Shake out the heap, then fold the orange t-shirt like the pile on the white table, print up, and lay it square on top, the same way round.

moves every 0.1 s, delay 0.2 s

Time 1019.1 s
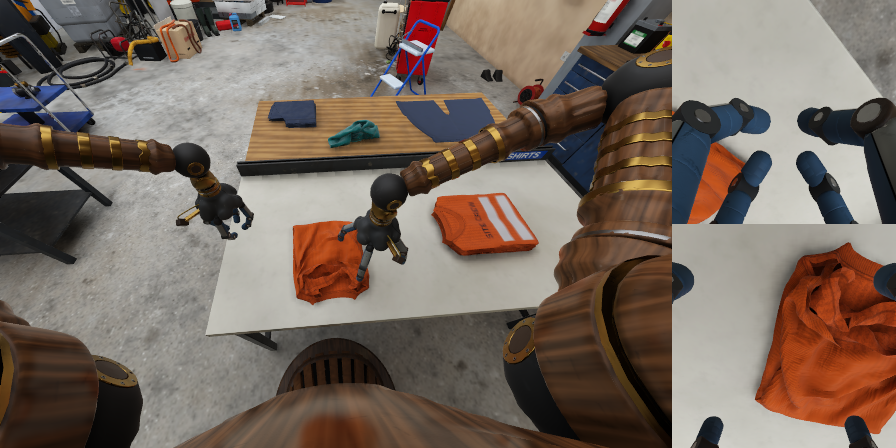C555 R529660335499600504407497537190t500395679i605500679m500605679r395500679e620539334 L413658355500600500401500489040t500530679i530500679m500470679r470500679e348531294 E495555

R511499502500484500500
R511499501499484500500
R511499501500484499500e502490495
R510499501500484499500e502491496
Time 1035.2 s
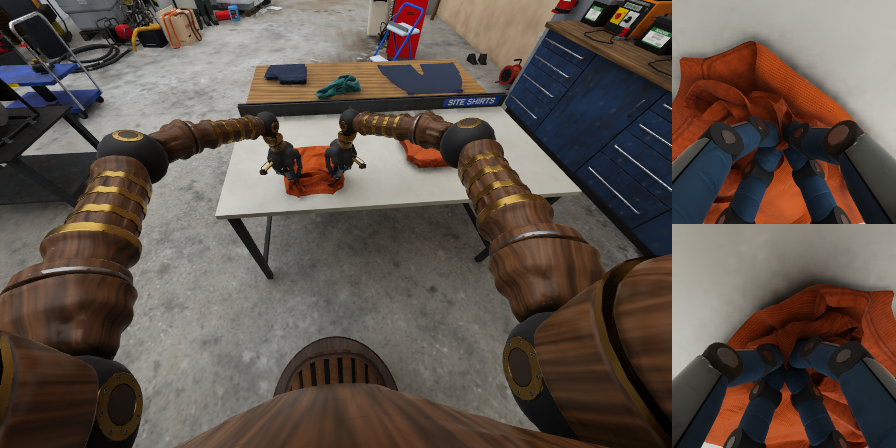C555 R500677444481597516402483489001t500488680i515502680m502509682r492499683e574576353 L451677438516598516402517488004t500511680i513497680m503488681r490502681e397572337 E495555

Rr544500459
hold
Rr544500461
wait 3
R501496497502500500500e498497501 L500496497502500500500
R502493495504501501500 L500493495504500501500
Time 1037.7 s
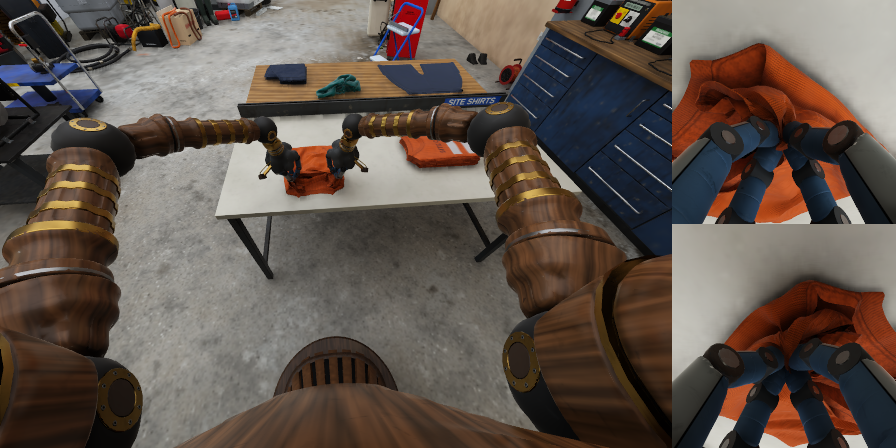C555 R502671440479593530402482489000t500489679i514502679m502508682r492500680e588565351 L451671433514594531402518488004t500511680i513497680m503488681r490502681e385562332 E495555

R503497492506501502500 L499497491507499499500
R503499491506501502500 L499499491506498500500
R503498491506501502500 L498498491506498500500
R504499491506502502500 L499499490507499500500e494498496
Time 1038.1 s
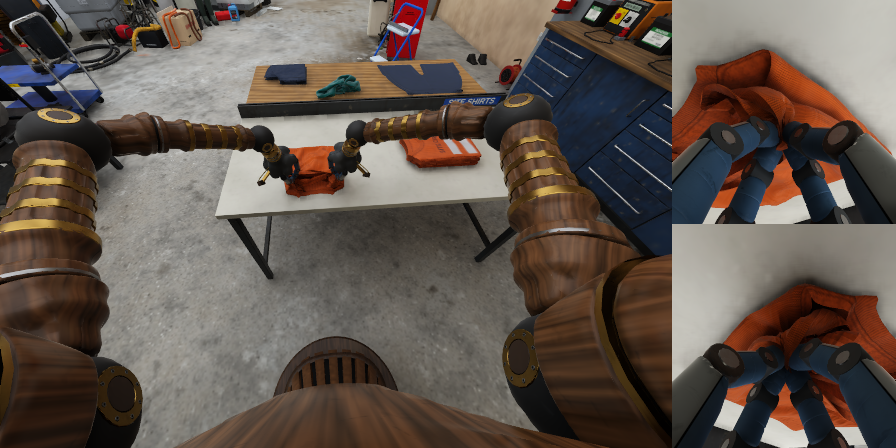C555 R503670437477589539403480489000t500489679i514502679m502508682r492500680e593561350 L450670430514590541403520489003t500511680i513497680m503488681r490502681e380557329 E495555

R503499491506502502500e507501499 L499500490507499499500e494500496
R503500490506501502500e507502499 L499501490507498499500e493507496
R503501491506501502500 L499501490507498500500
R503503490505501502500 L499502489507499500500
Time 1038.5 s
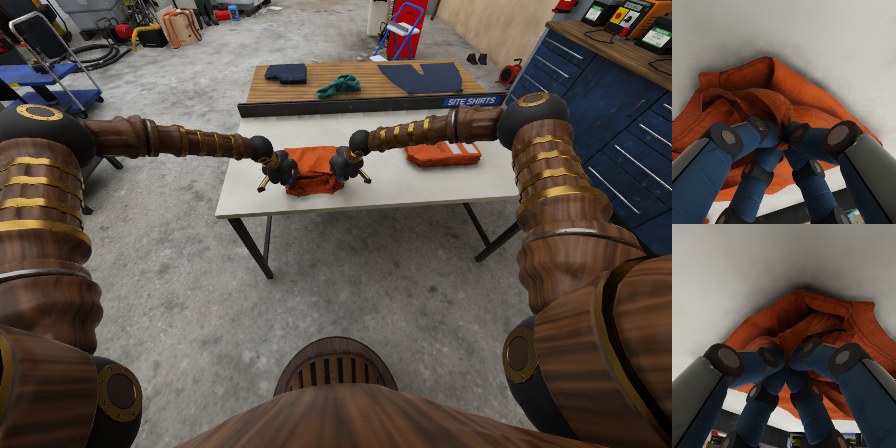C555 R504669434476584548403478489000t500489679i514502679m502508682r492500680e598560348 L450670427513585551403522489003t500511680i513497680m503488681r490502681e376556327 E495555

R503502491506501502500 L499502490507499500500
R504503491506502502500 L499503490507498500500
R503503491506502502500e508516496 L500503491506498499500e492519493
R502501494e503509498 L500501494504499499500e495511496
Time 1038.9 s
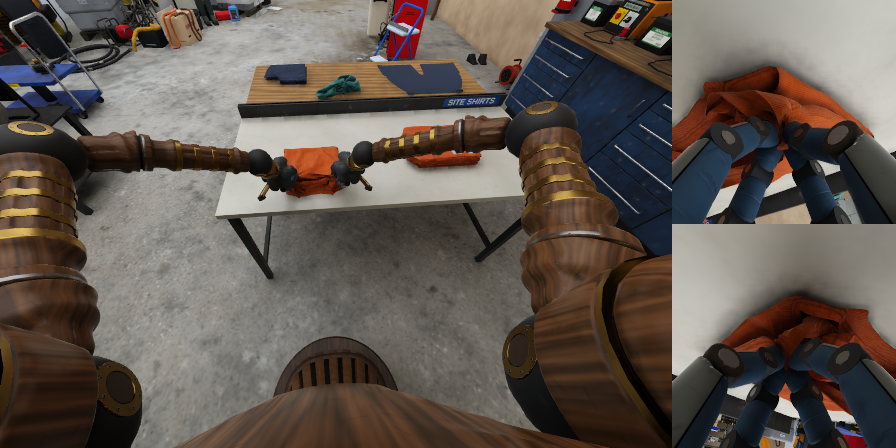C555 R505671431474579555404476488000t500489679i514502679m502508682r492500680e605567345 L449671423512580559403523489003t500511680i513497680m503488681r490502681e370564323 E495555

hold
hold
hold
hold
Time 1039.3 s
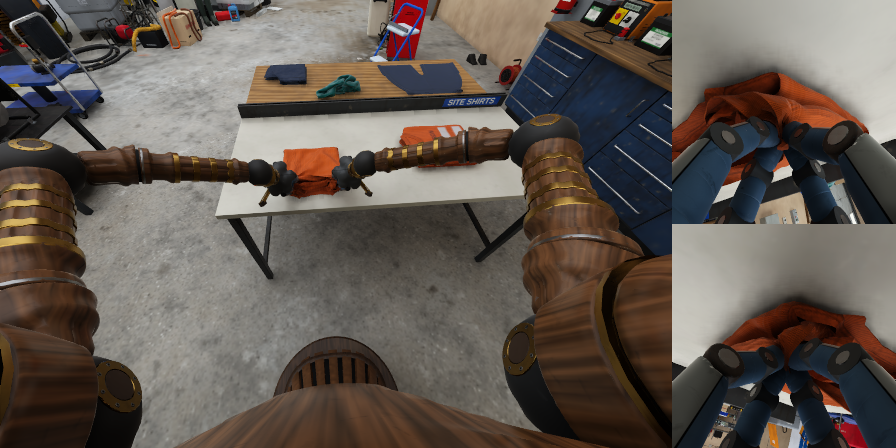C555 R505671429474576559404475489000t500489679i514502679m502509682r492500680e606569345 L449671422512576563404525489003t500511680i513497680m503488681r490502681e368566321 E495555

hold
hold
R501502498502501500500 L499502497502499501500
R501505497504501500500 L499506496504499501500
R501506496505501500500 L499507496505499500500
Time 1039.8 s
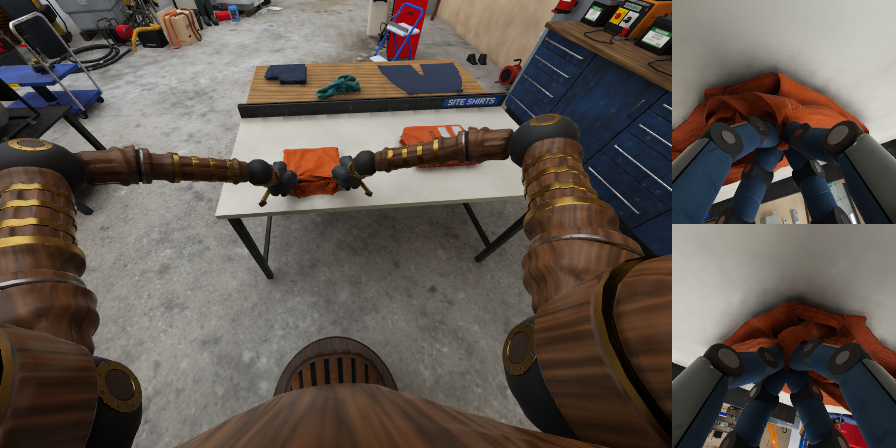C555 R505672429474576560404476489000t500489679i514502679m502509682r492500680e607570344 L449672422512576564404524489003t500511680i513497680m503488681r490502681e368567321 E495555

R501504497505501501500 L499505497505498500500
R501503497504501501500 L499503497504498501500
R501501498504502500500t500531477i458498465m498453460r542500463 L500501498504499501500t500468477i454503463m497547461r545498462
R501500498503501500500t500522484i468498476m498466473r531500473 Lt500478484i466503474m497535473r534498472
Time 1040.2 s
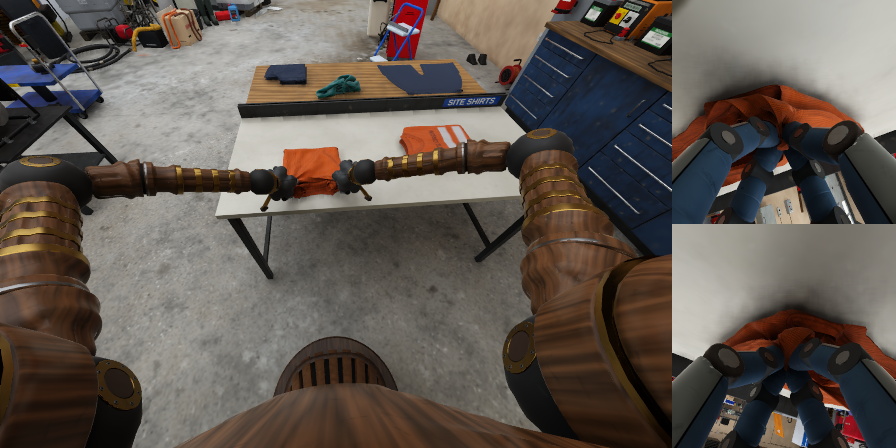C555 R506674428474572564404475488000t500489679i514502679m502509682r492500680e609576343 L449674421510572569404524489003t500511680i513497680m503488681r490502681e366573319 E495555

Rt500503494i490498491m497493490r506500490 Lt500498494i490503490m497509490r508498489
Rt500488500i508498499m498513497r486500498 L500499499501499500500t500511499i508503498m497491497r489498497
Rt500487501i510498501m498516499r483500501 Lt500513500i511503499m497488498r486498498
Rt500487502i511498502m498517500r483499502 Lt500512502i513503502m497487500r485498501
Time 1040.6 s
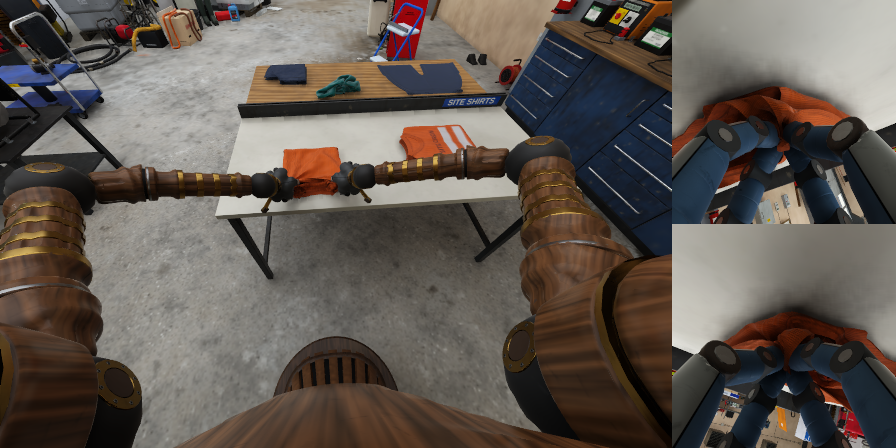C555 R506674428474570567404476488005t500486677i515501677m501511678r489500676e609579342 L449675421509570571404524489009t500515677i514497677m502486678r487502678e366577318 E495555

Rt500495501i506499502m499509501r492500502 Lt500505501i507501502r492499502
Rt500500501i501500500m500502500r498500500 Lt500500501i502500501m500498501r498500501
Rt500502499i498500499 Lt500498500i499500500
Rt500506497i491500496m500493497r508500496 Lr502500500
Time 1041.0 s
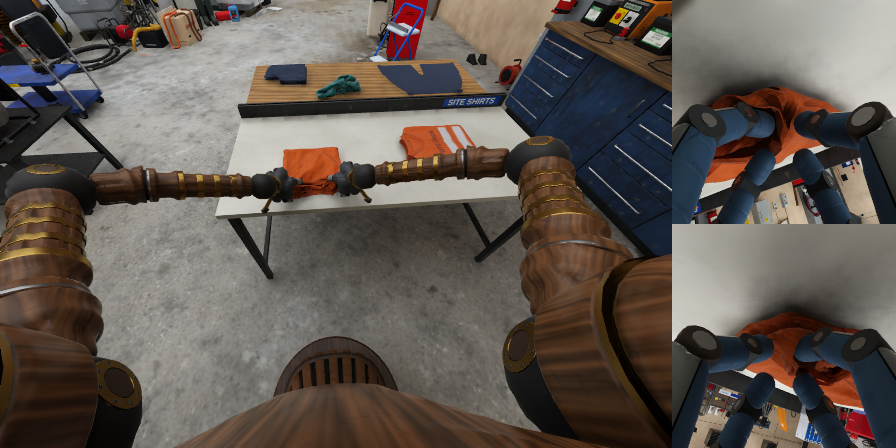C555 R506674428475570567404476489032t500475679i525500679m500526678r475500679e610579342 L449675421509570571404524489032t500525679i525500679m500474678r474500679e366577318 E495555

Rt500509495i486500494m500488494r513500494
Rm500489495r512500495 Lm500501500
Ri494500497
Rt500501500i499500499m500499500r501500500
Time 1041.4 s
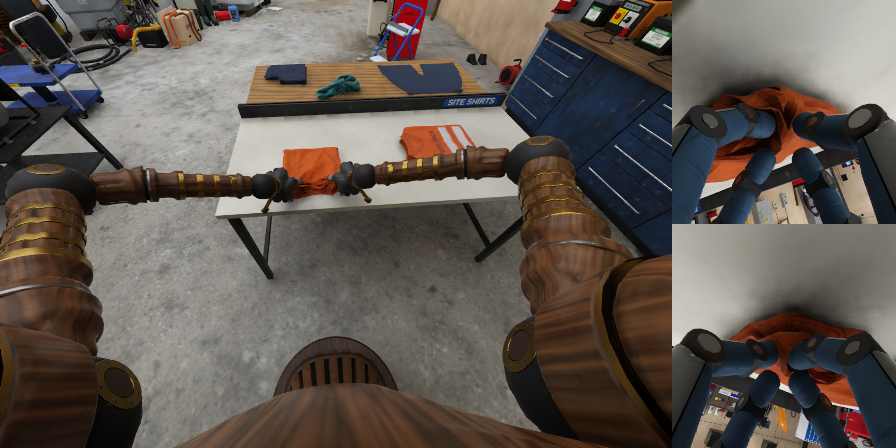C555 R506674428475570567404476489013t500483675i513500674m500515674r485500674e609579342 L449675421509570571404524489029t500524679i524500679m500476679r476500679e366577318 E495555

Rt500499502i501500501m500503502r497500502
Ri502500501m500504502r496500502 L500499498t500503500i502500500m500497500r497500500
R502496494t500497501i505500502m500505502r495500502 L500497493i503500500
R503494489t500493501i509500503m500508503r491500503 L499494488499501500500r497500500
R504492487499500499500t500491502i511500504m500509504r490500504 L499492487t500501500
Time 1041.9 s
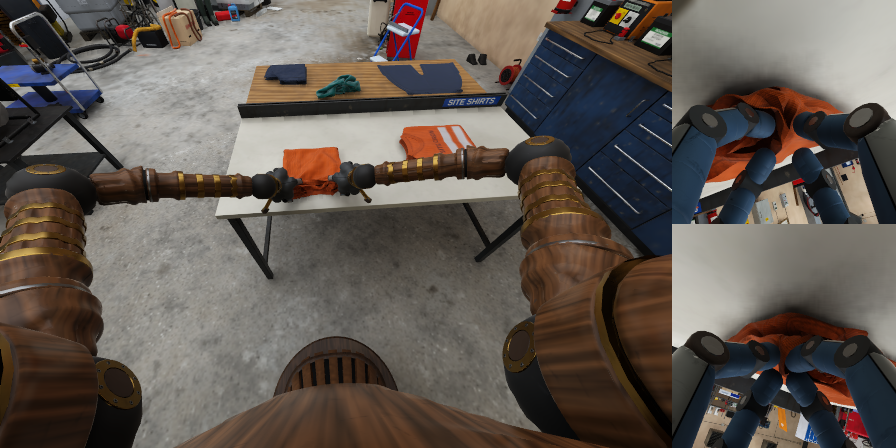C555 R506674427475570567404476489016t500482677i515500675m500517675r483500675e610579341 L449674420509570571404524489032t500526679i525500679m500474679r474500679e365577317 E495555

R504492488i509500503m500508503r492500503 L500492488499500501500e498490500
R503493490499500499500 L499492490499500501500e499488501
R503493492 L499492492498500501500
R503491494499500499500 L499492494
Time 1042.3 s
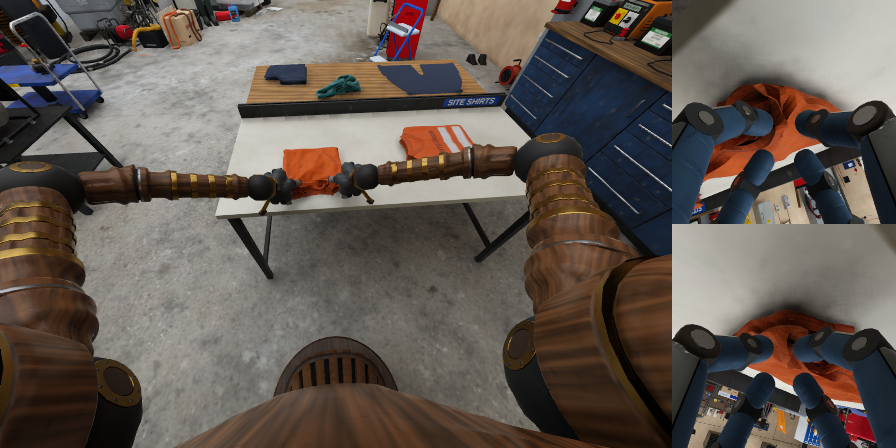C555 R508671423475571566403477489034t500473679i526500679m500527679r474500679e613576341 L448671415509571570403523489034t500527679i527500679m500473679r473500679e363573317 E495555

R503491496498499499500t500497500i503500500m500502500r497500500e498484503 L499491495498501500500t500502500i503500500m500497500r497500500
R502491498496499499500m500502500 L498491497496501500500t500503500
R502490500494499498500m500502500 L497490499494501501500
R502489501493499497500 L498489501492501501500
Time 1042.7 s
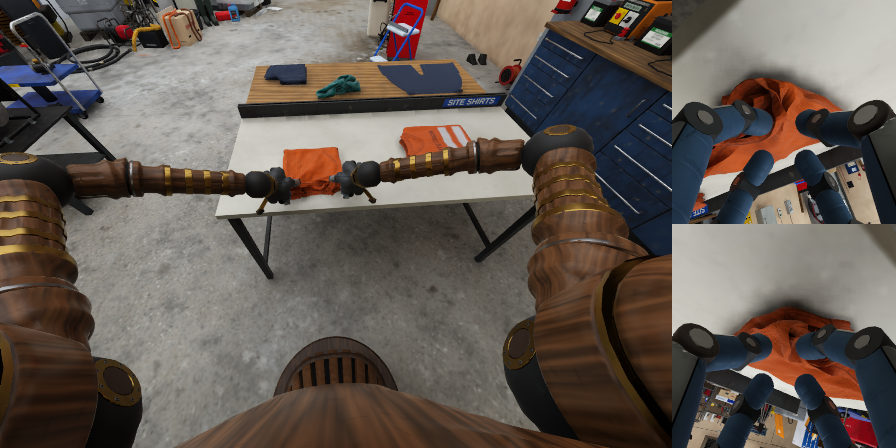C555 R509667421476574563403478489038t500471679i529500679m500529679r472500679e613570341 L447668413509574567403522489038t500529679i529500679m500471679r471500679e363567317 E495555

R502488501492498497500 L499488501492502501500
R502489501492498497500 L499488501492502501500
R502488501493499497500 L498488501492501501500
R501488502493499497500e483474506 L498487503492501501500e517470510
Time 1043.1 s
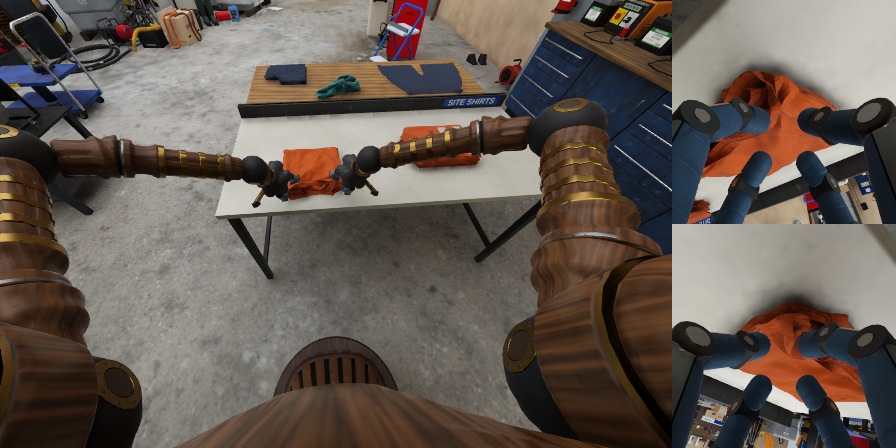C555 R510663421478581554403481489040t500470679i530500679m500530679r471500679e609558343 L446664413509581558403519489040t500530679i530500679m500470679r470500679e366555319 E495555

R501487504492498497500 L498486504492502501500
R501486505492498497500 L498485505492502501500
R501486505493499497500 L498486506492501501500
R501486507493499497500e486489504 L498486508492501501500
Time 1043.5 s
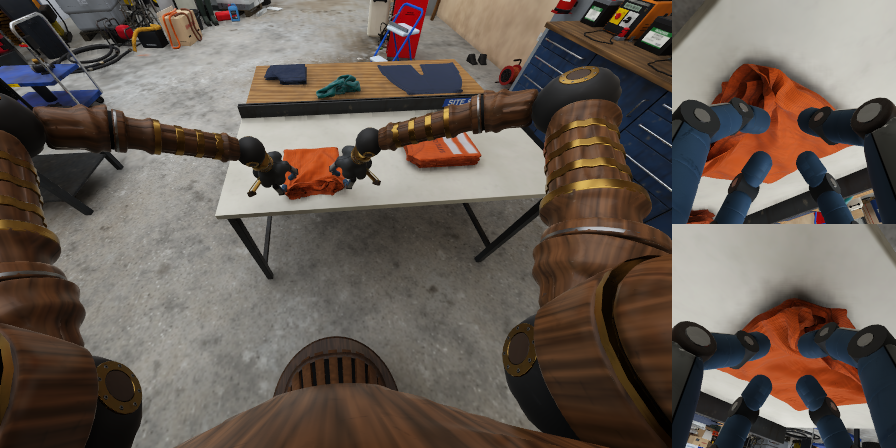C555 R510658423480587544402484489040t500470679i530500679m500530679r471500679e604546345 L446658415509587548402517489040t500530679i530500679m500470679r470500679e372542322 E495555

R500487508493499497500e485494505 L498486508493501501500
R500491505e490499504 L499491505496501501500
R500497500e496503502
R500499498500500500500e497504502
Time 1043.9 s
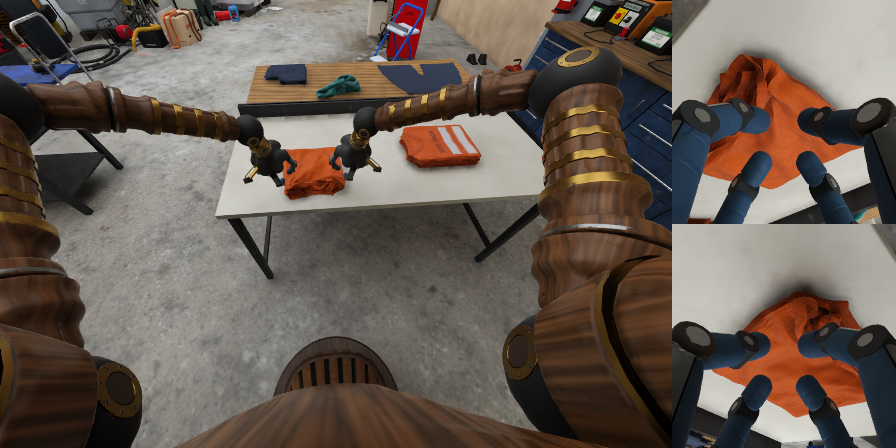C555 R510653426483592536402486489040t500470679i530500679m500530679r471500679e599542346 L445654418509592539402514489040t500530679i530500679m500470679r470500679e376538323 E495555

L500499498500500500500
R501499499
L500499499
R500501499 L501500499
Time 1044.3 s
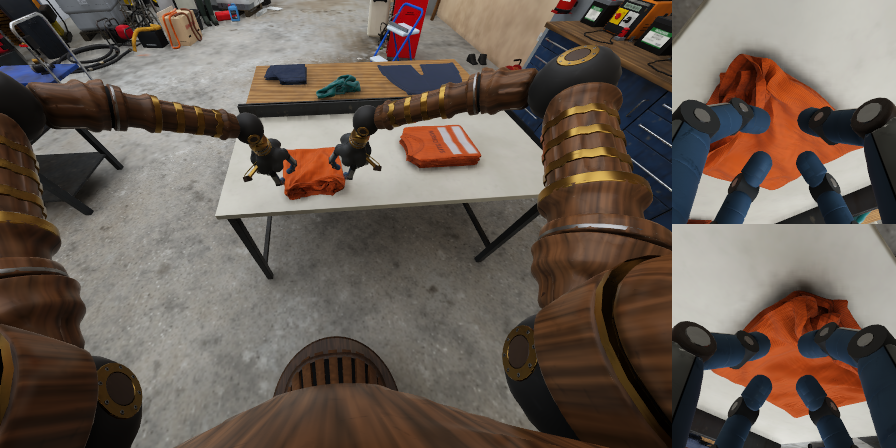C555 R510653426483592536402486489040t500470679i530500679m500530679r471500679e599542346 L445654418509592539402514489040t500530679i530500679m500470679r470500679e376538324 E495555

R498505499 L502504500
R496509500 L503509501
R495511500 L503512502e507511507
R495512500 L503512502
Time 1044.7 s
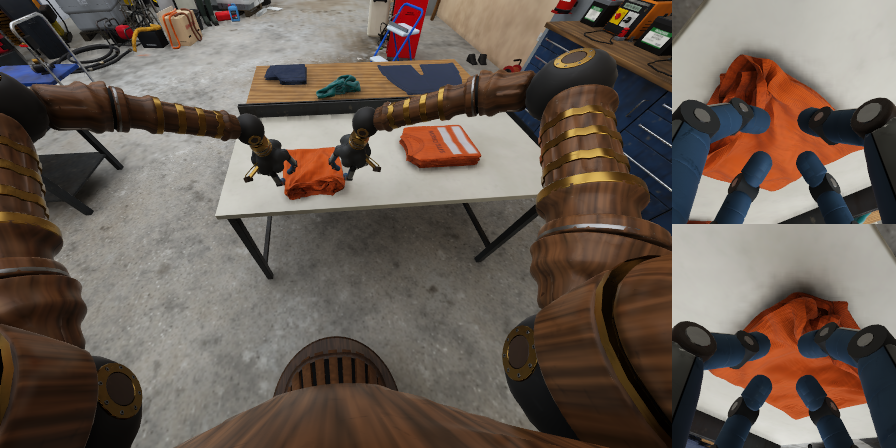C555 R509656426483592536402486489040t500470679i530500679m500530679r471500679e598544347 L445656419509592539402514489040t500530679i530500679m500470679r470500679e376540325 E495555

R496512500 L503511501
R496511500e491511505 L503511501
R495511500e490511505 L503511502
R495511500e492512504 L504511502
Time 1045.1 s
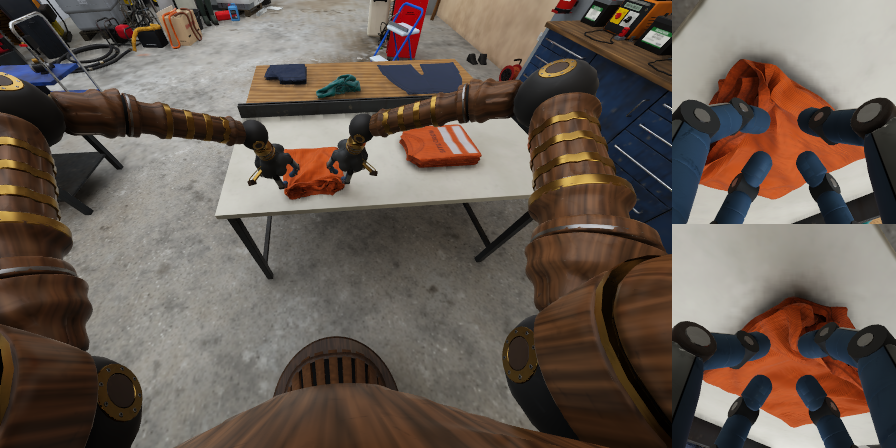C555 R507661427483592536402486489040t500470679i530500679m500530679r471500679e596548348 L447661420509592539402514489040t500530679i530500679m500470679r470500679e378543326 E495555

R496512500e492513504 L504512501
R496511500e492513504 L503512502
R495511499e491512504 L503512502
R495511500 L504511501
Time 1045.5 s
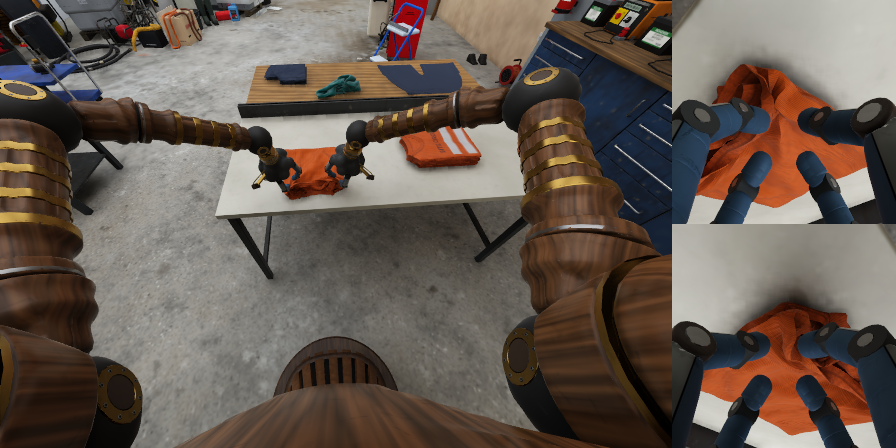C555 R506666427483592536402486489040t500470679i530500679m500530679r471500679e594550349 L448666421509592538402514489040t500530679i530500679m500470679r470500679e380547328 E495555

R495511500 L504511501
R496511500 L503511502
R496512500 L503511502
R496512500 L503511501e509510506
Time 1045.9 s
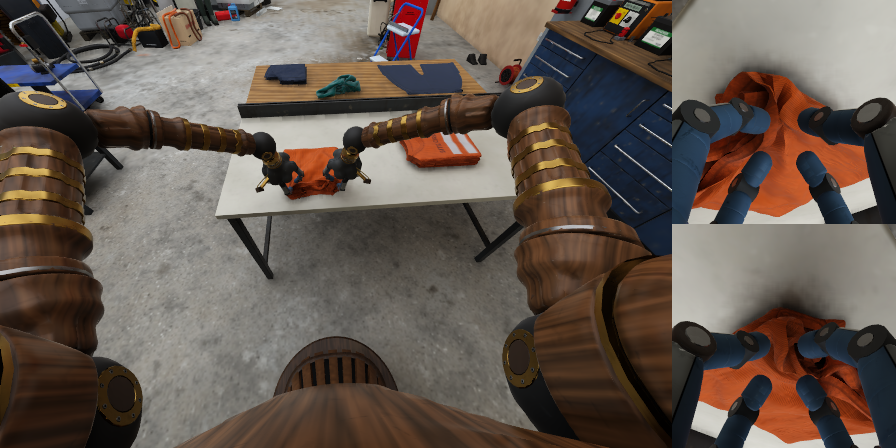C555 R503672428483592536402486489040t500470679i530500679m500530679r471500679e590556351 L450672423509592539402514489040t500530679i530500679m500470679r470500679e382552330 E495555

R495511500 L503512501e509511506
R495511500 L504511502
R495511500 L503511501
R496511500 L503510501
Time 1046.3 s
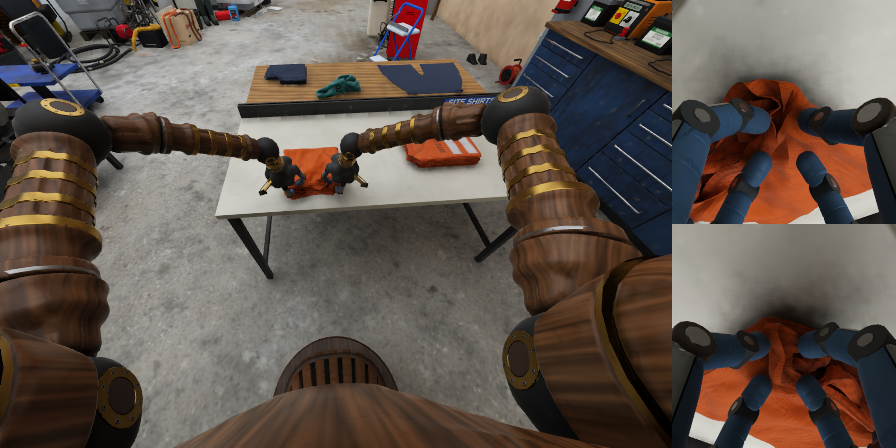C555 R501678428483592536402486489040t500470679i530500679m500530679r471500679e588560351 L451678424509592539402514489040t500530679i530500679m500470679r470500679e385556332 E495555

R497506499 L502506500
L501502500
Ri501500500
hold
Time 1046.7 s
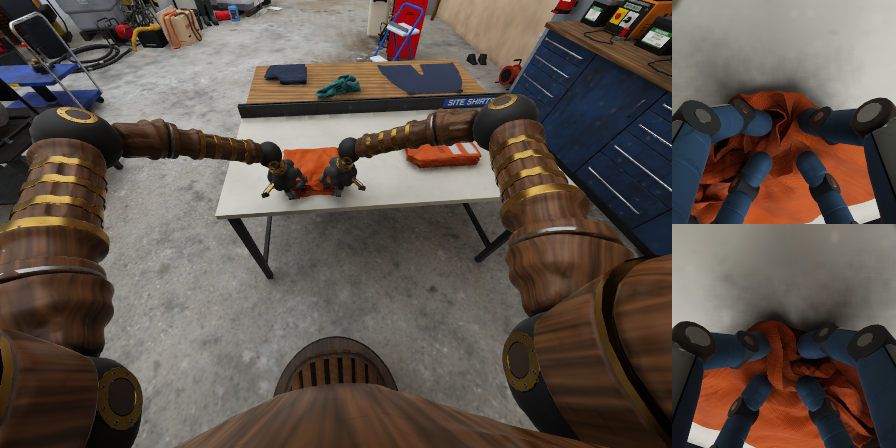C555 R500681429483592536402486489040t500470679i529500679m500529679r471500679e586563352 L451681424509592539402514489040t500530679i528500678m500470679r470500679e386559333 E495555

L500500499i503500502m501500500
R501492498499501500500e498497501 L500493497500501501500i504500502
R502483496498503500500 L500484496499503502500
R502479496498504500500 L500479495499504502500
R502480495498504500500e499490500 L500479495499505503500i500500499e502487500
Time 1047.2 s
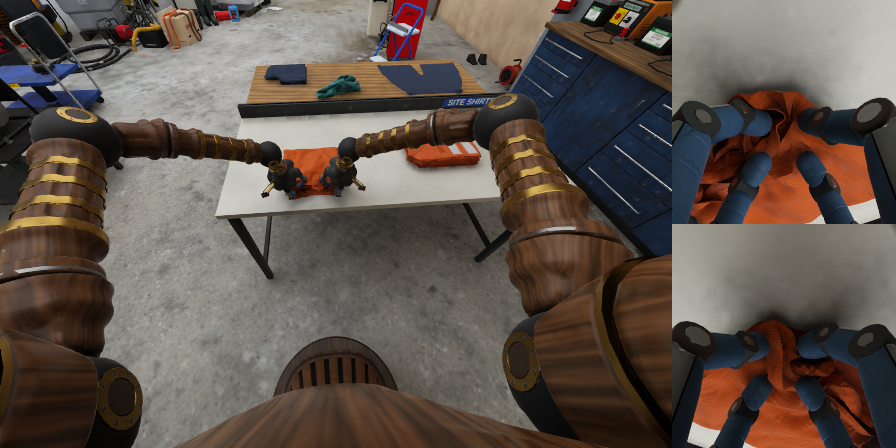C555 R500679428484592535401486490040t500470679i530500679m500529679r471500679e587560352 L451679424508592538401513490040t500530679i530500679m500470679r470500679e385556332 E495555

R502481497498504500500e498491500 L499481497498505503500i499500499e504488501
R501483498497504501500e499495500 L500483498498504503500
R500487499497504501500e496497501 L500487499499504503500m499500500
R501490500498504500500 L501490499498505502500
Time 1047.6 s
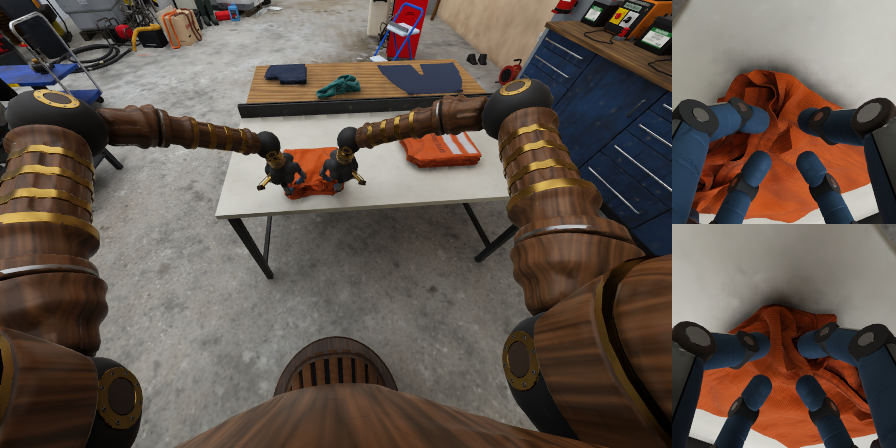C555 R501670427485593533401486497040t500470679i530500679m500529679r471500679e588555351 L451671423507593535400509497040t500530679i530500679m501470679r470500679e385549332 E495555

R500493502497507500500 L500492502497508503500
R499494505496510501500 L499493506497511505500
R498495509495512501500 L499495510497513506500
R498495514495513501500 L499495514497513506500
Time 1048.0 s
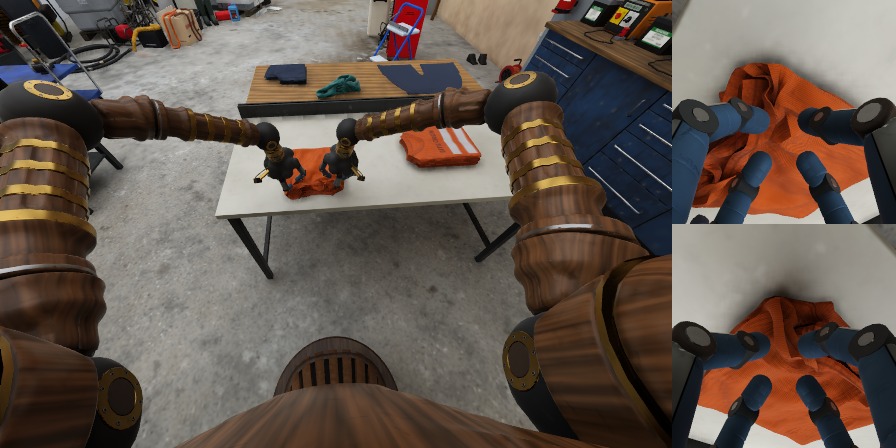C555 R500667428487594530401485507040t500470679i530500679m500529679r471500679e586553352 L451667423506595532400504507040t500530679i530500679m500470679r470500679e387548332 E495555

R498496518495513500500 L498496518496513505500
R498496520495513500500 L498497519496513505500e521514511
R497497519495513501500 L499497518497514506500
R498497517496513501500 L499497517497513506500
